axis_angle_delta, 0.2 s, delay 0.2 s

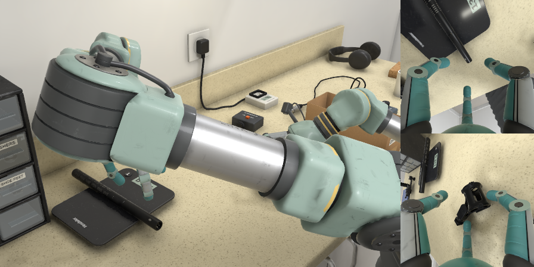R 471 303 947, -4 78 -63, 18 -61 -77, 83, tips 0 -49 146, 43 24 146, -43 25 146. L 292 558 1035, 3 -12 -99, 75 -66 11, 75, tips 0 45 147, 39 -23 147, -40 -23 146. Camera -389 438 1514, 87 1 -49, 2 -100 0

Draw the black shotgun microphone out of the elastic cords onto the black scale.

right position: 0.0 -0.2 1.3; gripper: 8.2; thumb: 0.0 -0.1 0.0; index: 0.0 0.0 0.0; middle: 0.0 0.0 0.0
left position: 0.0 0.0 0.0; gripper: 7.5; thumb: 0.0 0.0 0.0; index: 0.0 0.0 0.0; middle: 0.0 0.0 0.1
